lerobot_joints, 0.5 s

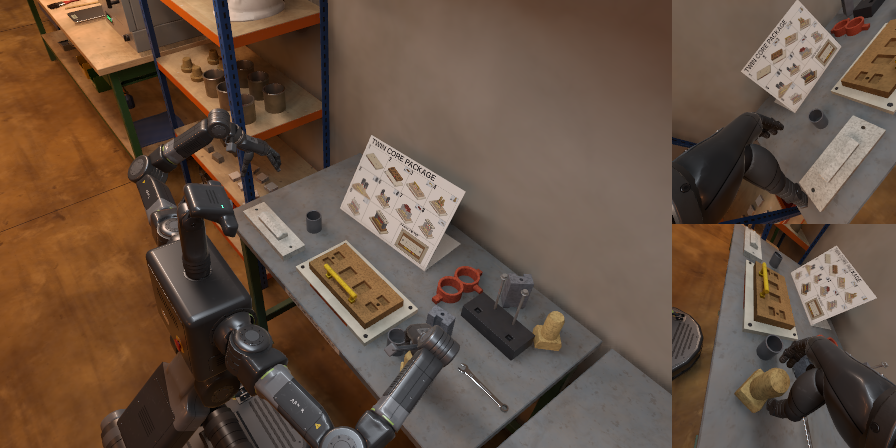R joints 78 85 -59 100 117 -77 -46, 410 -394 989, 0 0 -100, 49 87 0, 59, tips 15 10 124, 23 83 125, 6 84 125, -10 40 66, -21 39 59. L joints 83 86 -43 113 97 -86 11, 396 389 1098, 1 0 -100, -95 31 -1, 96, tips 15 12 123, 21 -106 124, 4 -106 125, -13 -107 122, -28 -104 102. Torso joints 241. Base. Camera -183 -911 2185, 41 60 -69, 83 -56 0
{"right_j1.pos": 77.6, "right_j2.pos": 84.7, "right_j3.pos": -59.2, "right_j4.pos": 99.9, "right_j5.pos": 117.1, "right_j6.pos": -77.4, "right_j7.pos": -45.8, "right_grip.pos": 61, "right_thumb_x.pos": 15.1, "right_thumb_y.pos": 10.0, "right_thumb_z.pos": 124.1, "right_index_x.pos": 23.5, "right_index_y.pos": 83.4, "right_index_z.pos": 125.2, "right_middle_x.pos": 6.2, "right_middle_y.pos": 83.8, "right_middle_z.pos": 125.2, "right_ring_x.pos": -9.7, "right_ring_y.pos": 40.1, "right_ring_z.pos": 65.8, "right_little_x.pos": -21.1, "right_little_y.pos": 38.7, "right_little_z.pos": 59.2, "left_j1.pos": 83.4, "left_j2.pos": 85.9, "left_j3.pos": -42.9, "left_j4.pos": 113.0, "left_j5.pos": 96.7, "left_j6.pos": -86.2, "left_j7.pos": 11.0, "left_grip.pos": 100, "left_thumb_x.pos": 15.0, "left_thumb_y.pos": 12.0, "left_thumb_z.pos": 123.1, "left_index_x.pos": 21.1, "left_index_y.pos": -105.7, "left_index_z.pos": 124.2, "left_middle_x.pos": 4.0, "left_middle_y.pos": -106.2, "left_middle_z.pos": 125.3, "left_ring_x.pos": -12.6, "left_ring_y.pos": -106.9, "left_ring_z.pos": 121.5, "left_little_x.pos": -28.1, "left_little_y.pos": -104.4, "left_little_z.pos": 102.2, "t1.pos": 241.4, "forward.pos": 0.0, "left.pos": 0.0, "turn_left.pos": 0.0}

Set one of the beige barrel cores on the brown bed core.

{"right_j1.pos": 74.9, "right_j2.pos": 85.5, "right_j3.pos": -60.6, "right_j4.pos": 100.6, "right_j5.pos": 117.1, "right_j6.pos": -73.8, "right_j7.pos": -47.8, "right_grip.pos": 57, "right_thumb_x.pos": 15.1, "right_thumb_y.pos": 15.0, "right_thumb_z.pos": 124.1, "right_index_x.pos": 23.5, "right_index_y.pos": 80.4, "right_index_z.pos": 125.2, "right_middle_x.pos": 6.2, "right_middle_y.pos": 80.8, "right_middle_z.pos": 125.2, "right_ring_x.pos": -9.8, "right_ring_y.pos": 40.2, "right_ring_z.pos": 65.2, "right_little_x.pos": -20.9, "right_little_y.pos": 38.6, "right_little_z.pos": 59.1, "left_j1.pos": 83.4, "left_j2.pos": 85.9, "left_j3.pos": -42.9, "left_j4.pos": 113.0, "left_j5.pos": 96.7, "left_j6.pos": -86.2, "left_j7.pos": 11.0, "left_grip.pos": 100, "left_thumb_x.pos": 15.0, "left_thumb_y.pos": 12.0, "left_thumb_z.pos": 123.1, "left_index_x.pos": 21.1, "left_index_y.pos": -105.7, "left_index_z.pos": 124.2, "left_middle_x.pos": 4.0, "left_middle_y.pos": -106.2, "left_middle_z.pos": 125.3, "left_ring_x.pos": -12.6, "left_ring_y.pos": -106.9, "left_ring_z.pos": 121.5, "left_little_x.pos": -28.1, "left_little_y.pos": -104.4, "left_little_z.pos": 102.2, "t1.pos": 241.4, "forward.pos": -0.1, "left.pos": 0.0, "turn_left.pos": 0.0}
